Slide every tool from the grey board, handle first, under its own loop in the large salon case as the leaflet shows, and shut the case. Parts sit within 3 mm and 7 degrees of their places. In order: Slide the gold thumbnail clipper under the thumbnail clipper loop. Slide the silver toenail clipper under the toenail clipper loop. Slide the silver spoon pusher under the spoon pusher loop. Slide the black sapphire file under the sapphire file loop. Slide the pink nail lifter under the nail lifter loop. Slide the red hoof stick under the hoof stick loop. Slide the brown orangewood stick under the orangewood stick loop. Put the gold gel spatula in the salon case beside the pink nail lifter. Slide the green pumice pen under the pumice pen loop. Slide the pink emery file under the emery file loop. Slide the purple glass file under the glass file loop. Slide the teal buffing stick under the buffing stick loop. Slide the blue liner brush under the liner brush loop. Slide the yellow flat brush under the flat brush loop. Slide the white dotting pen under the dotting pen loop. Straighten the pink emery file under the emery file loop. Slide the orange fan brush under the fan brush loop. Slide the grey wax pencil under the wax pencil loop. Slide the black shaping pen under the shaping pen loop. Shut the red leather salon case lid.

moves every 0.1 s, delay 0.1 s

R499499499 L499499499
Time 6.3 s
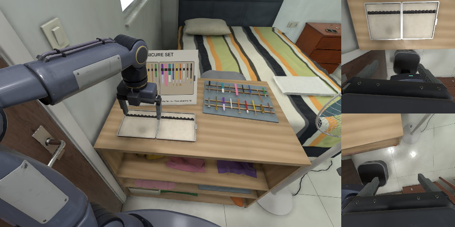C547 R634610295500600500598500481110e582534239 L474602346500600500598500481110e432534280 E511547

R496498498
R491496497
R483492496
R474487495
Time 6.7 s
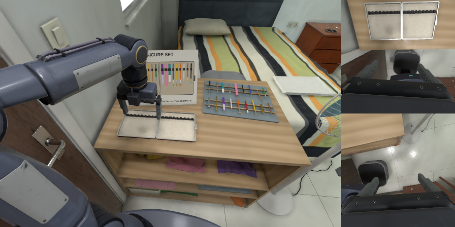C547 R632609294500600500598500481110e581534238 L473602346500600500598500481110e432534280 E511547

R463483493
R456480492
R451478491
R450477491
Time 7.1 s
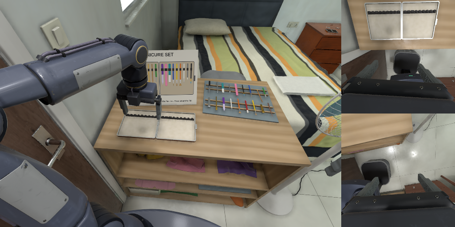C547 R617602292500600500598500481110e574532230 L474602346500600500598500481110e432534280 E511547

R450478490
R450478490 L500500499
R449477491
R449477491
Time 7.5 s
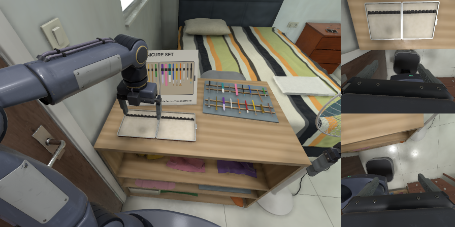C547 R597593288501600500598499481110e565533218 L474602346500600500598500481110e432534280 E511547

R454480492
R462483493e489504487
R472487495
R481491496
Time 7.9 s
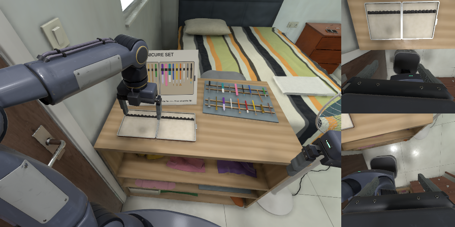C547 R579586285501600500598499481110e560536211 L474602346500600500598500481110e432534280 E511547

R490496498
hold
hold
hold
B502496494
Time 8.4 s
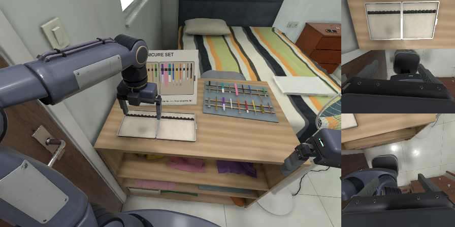C547 R576584285500600500598500481110e559536209 L474602346500600500598500481110e432534280 E511547

B506485480
B512471461
B516460446
B518455439
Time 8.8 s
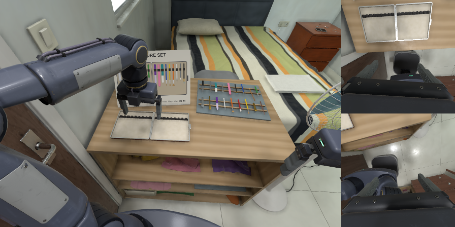C547 R576584285500600500598500481110e561536209 L474602346500600500598500481110e434534281 E511547

B517456441
B514465452
B509478470
B505490485
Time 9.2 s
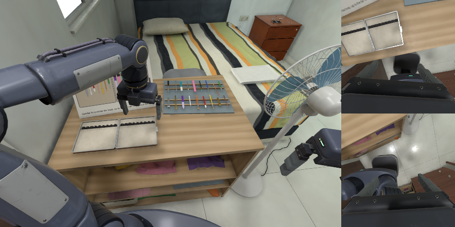C547 R575584285500600500598500481110e558536209 L473602346500600500598500481110e431534280 E511547

B509488481
B517478465
R504501501 B525465449
B528460441
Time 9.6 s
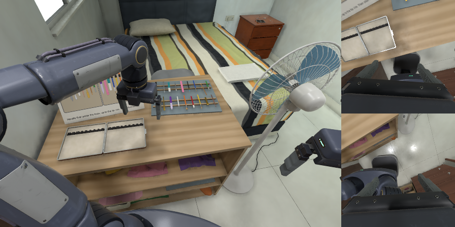C547 R576584285501600500598499481110e561536210 L474602346501600500598499481110e434534281 E511547

B527461443
B523468451
B515479469
B508490483
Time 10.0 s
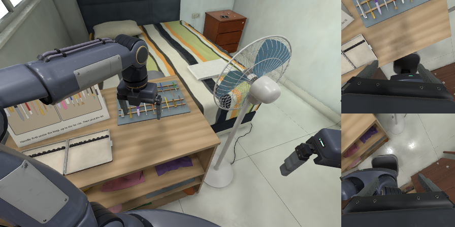C547 R575584285500600500598500481110e558536209 L473602346500600500598500481110e431534280 E511547

B510491483
B520483467
B531473450
B537467440
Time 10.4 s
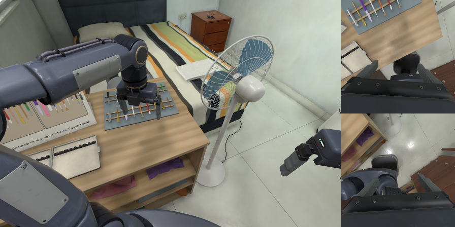C547 R576584285500600500598500481110e561536210 L474602346500600500598500481110e434534281 E511547

B536468442
B531473450
B520483467
hold
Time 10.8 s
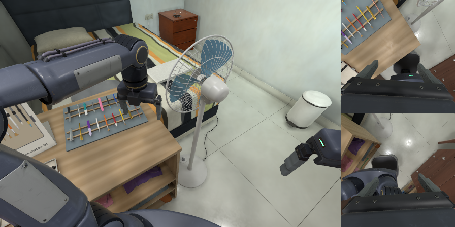C547 R575584285500600500598500481110e558536208 L473603346500600499598500481110e431534280 E511547

hold
hold
hold
hold
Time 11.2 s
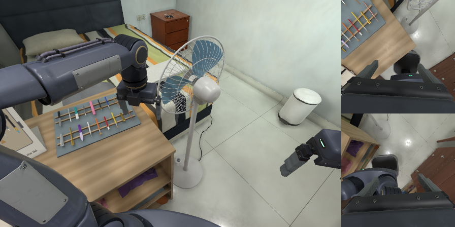C547 R576584285500600500598500481110e559536209 L474602346500600500598500481110e433534280 E511547

hold
hold
hold
E511500
E536498
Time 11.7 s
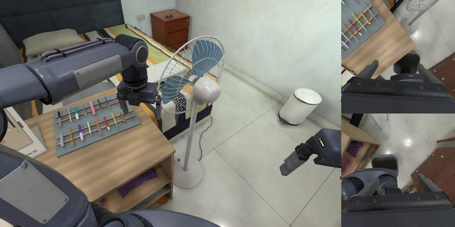C547 R576584285500600500598500481110e559536209 L474602346500600500598500481110e432534280 E511547

E570497
E604495
E630494
E643493
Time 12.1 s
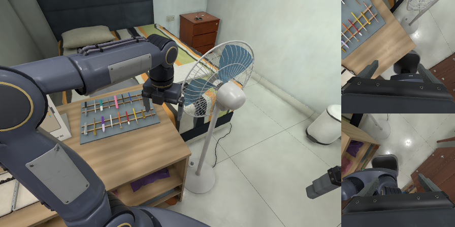C547 R586584267500600500592500460110e553536197 L499603349500600500592500460110e445534294 E524546

E640494
E623494
E591496
E554497
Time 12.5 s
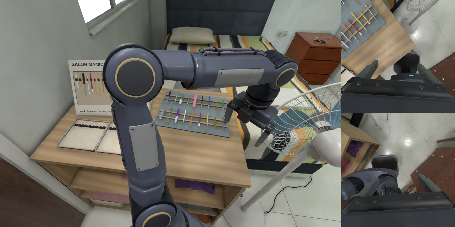C545 R591585214500600500556500417110e526537172 L563603329500600500556500417110e488534313 E556545

hold
hold
hold
hold
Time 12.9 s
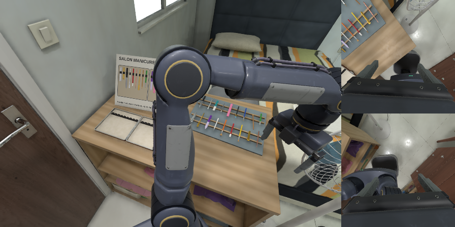C545 R587585197500600500539500408110e515537168 L580603316500600500539500408110e503534313 E567544

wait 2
L500503504501498500460
L502507509501496499460
L504514516502494498460
L505519522503491498500
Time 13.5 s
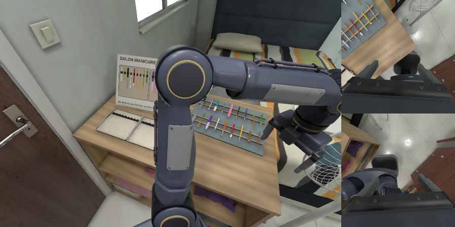C545 R587585197500600500539500408110e515537168 L581605317500600501542501409110e504535313 E567544

L507526530505488497500
L508531536506486496460
L509533538506485496460
L509532538505485495460
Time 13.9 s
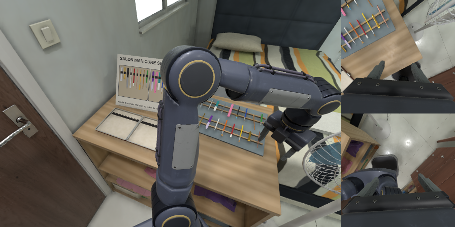C545 R587585197500600500539500408110e515537168 L584617331504600508558504418070e509536315 E567544

L510532538505485495460
L509534539505485494461
L510533538505485494500
L509533539505486494500
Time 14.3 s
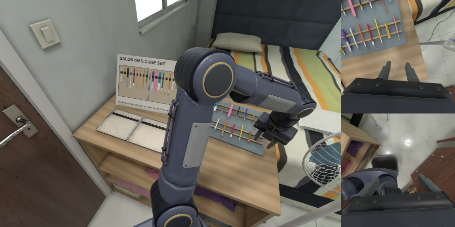C545 R587585197500600500539500408110e515537168 L588629344507599515572505431033e515538318 E567544

L510532538505486494500
L510532537504487494500
L509527531504489494500
L506522525503491495500
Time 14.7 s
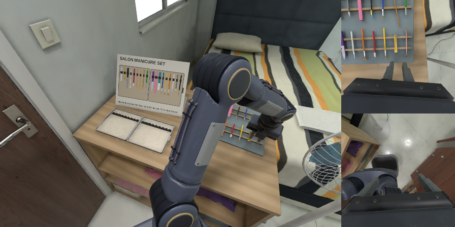C545 R587585197500600500539500408110e514537168 L592643360511597522585503447023e525542322 E567544

L505515517
L503509510501497498500
L502503504
L500500501
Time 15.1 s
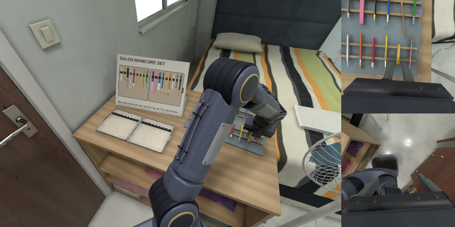C545 R587585197500600500539500408110e514537168 L594650368513596526589500454023e531546324 E567544

hold
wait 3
L499498499
hold
hold
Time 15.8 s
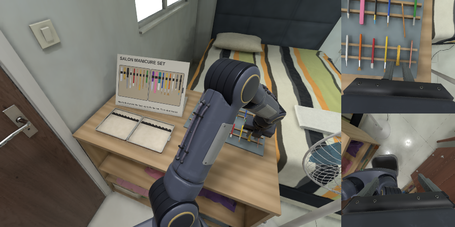C545 R587585197500600500539500408110e514537168 L594650368513596526589500455023e531546324 E567544

L499499499
hold
L499500499
L500505501
L500510503
L500512504
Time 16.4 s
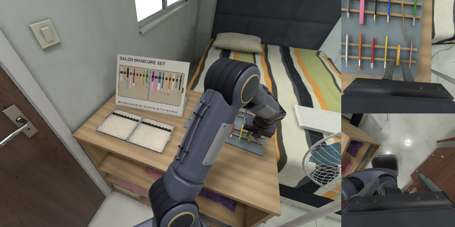C545 R587585197500600500539500408110e515537168 L595651368513596526589500455023e532547325 E567544

L500511503
L500508501
L500506499
L500503499
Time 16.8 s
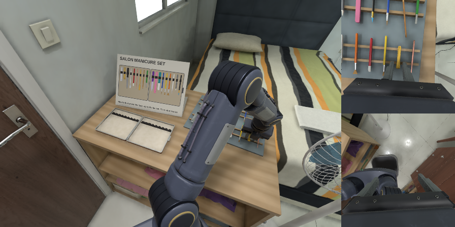C545 R587585197500600500539500408110e514537168 L595656369513596526589500455023e534549326 E567544

hold
L499499500
hold
L499499499500500500477
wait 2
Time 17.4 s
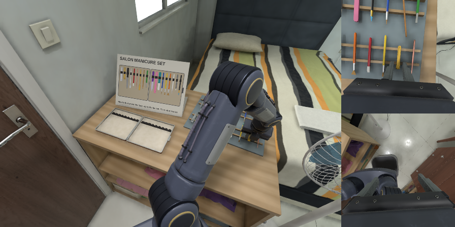C545 R587585197500600500539500408110e514537168 L595657369513596526589500455023e535549326 E567544

L499499500
hold
hold
L499498499
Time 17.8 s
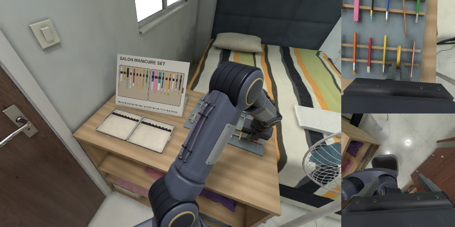C545 R587585197500600500539500408110e514537168 L595657369513596526589500455011e535549326 E567544

L499493499
L498488500
L489487501
L476489504
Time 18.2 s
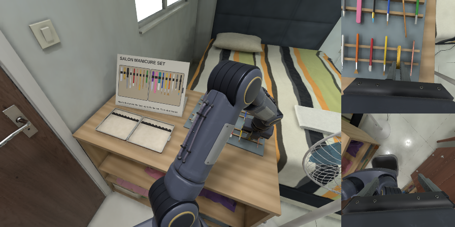C545 R587585197500600500539500408110e514537168 L594654370513596526589500455010e533548326 E567544

L461492506500499500500
L451494508
L445495509
L444496509499499501500
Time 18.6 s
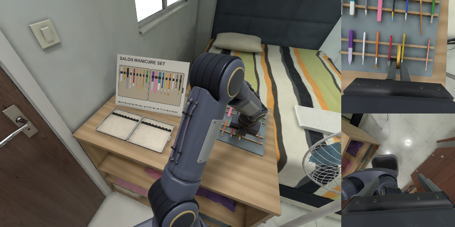C545 R587585197500600500539500408110e515537168 L575651373513595526590500455010e519542325 E567544

L442497510
L441497510
L442497509500499500500
L443497509
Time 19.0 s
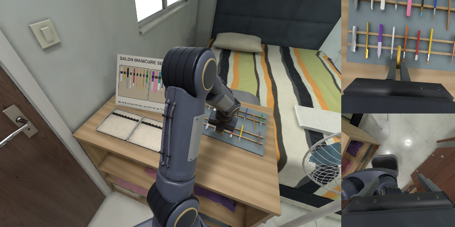C545 R587585197500600500539500408110e515537168 L555650376513596526590500456010e508539323 E567544

L442498509500499500500
L443499509
L443499509500499501500
L442499510500499501500
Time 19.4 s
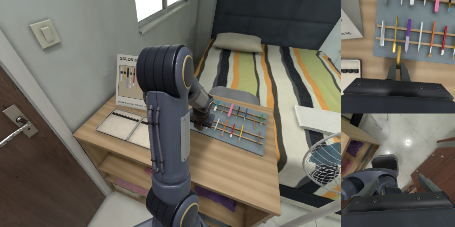C545 R587585197500600500539500408110e515537168 L532649380513596526590500457010e496537319 E567544

L442499510
L443499510499499500500
L442499510
L443499510500499501500
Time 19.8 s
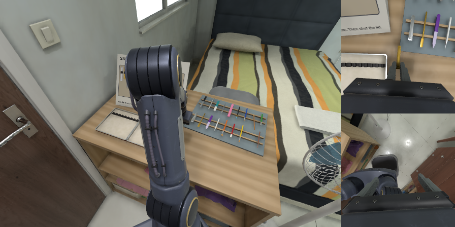C545 R587585197500600500539500408110e515537168 L508649384512596525591499459010e492536316 E567544

L443500509
L442501509500499501500
L442501509
L442501509
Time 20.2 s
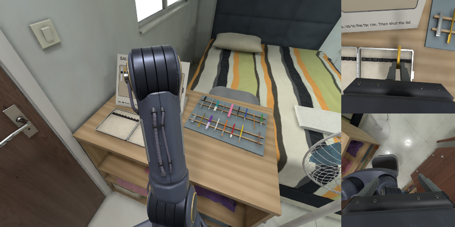C545 R587585197500600500539500408110e515537168 L485649388511596525592500460010e491537319 E567544

L443501509500499500500
L443501510
L444501510
L444501509500499501500
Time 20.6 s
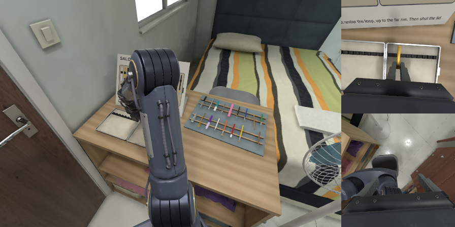C545 R587585197500600500539500408110e515537168 L461650392511596525592499461010e490542327 E567544

L443502509
L444503509
L444503509
L444504509500499501500
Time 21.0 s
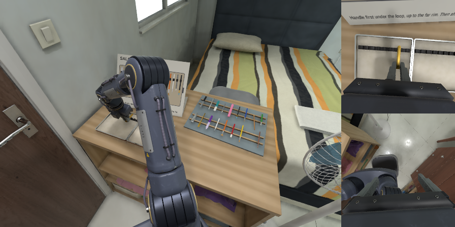C545 R587585197500600500539500408110e515537168 L438651396510596525592500462010e484551338 E567544

L449505508
L455506507
L466506505
L476507503500499500500
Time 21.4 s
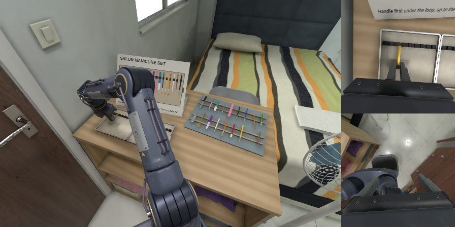C545 R587585197500600500539500408110e515537168 L418654399510596524593500463010e473562346 E567544

L488504501
hold
hold
hold
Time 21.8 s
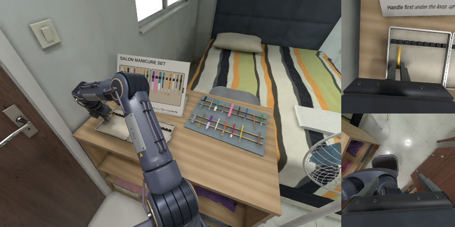C545 R587585196500600500539500408110e515537168 L413655400510597524593500463010e469567348 E567544

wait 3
L501499500
L502499500
hold
hold
